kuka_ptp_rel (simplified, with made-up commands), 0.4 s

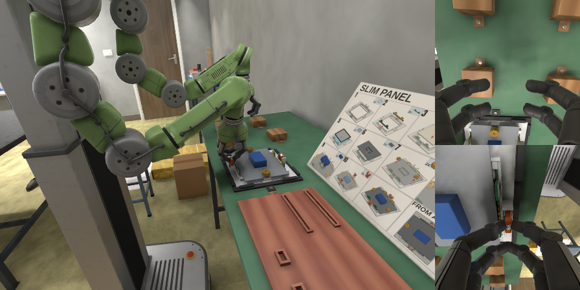R joints -21 -14 26 103 150 138 -30, 368 10 53, -5 37 -93, -99 -12 1, 2, tips 19 -7 146, 18 11 146, -18 4 145, -18 -4 145. L joints 10 -12 50 80 106 164 -77, 461 266 99, 0 0 -100, 99 13 0, 45, tips 19 30 130, 18 -30 130, -18 -30 130, -18 30 130. Torso joints 737. Base. Camera 303 -667 411, 3 91 -42, 99 -7 -8

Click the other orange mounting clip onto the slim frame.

R: PTP_REL {A1 0.31, A2 0.27, A3 -2.04, A4 -0.45, A5 2.92, A6 -3.90, A7 1.66}
R: GRIP(0.0)
L: GRIP(44.7)
